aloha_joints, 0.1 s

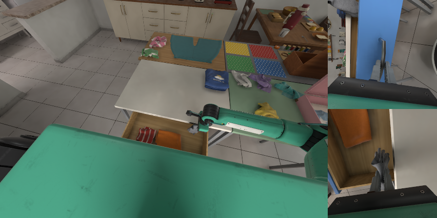R joints 58 42 -92 120 -128 81 171, 431 -146 854, 10 0 -100, 100 2 10, 9. L joints 9 29 -109 105 -62 -90 18, 198 64 719, 87 -14 -47, -46 5 -89, 12. Torso joints 728. Base. Head 12 58. Camera 121 14 1504, 52 11 -85, 21 -98 0
[0.153, 0.512, -1.908, 1.834, -1.090, -1.562, 0.322, 0.10, 1.018, 0.735, -1.613, 2.096, -2.238, 1.418, 2.981, 0.08, 0.728, 0.000, 0.000, 0.000, 0.208, 1.013]

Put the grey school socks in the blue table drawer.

[0.154, 0.511, -1.910, 1.834, -1.087, -1.558, 0.315, 0.00, 0.998, 0.733, -1.629, 2.085, -2.293, 1.396, 2.972, 0.04, 0.728, 0.000, 0.000, 0.000, 0.208, 1.013]
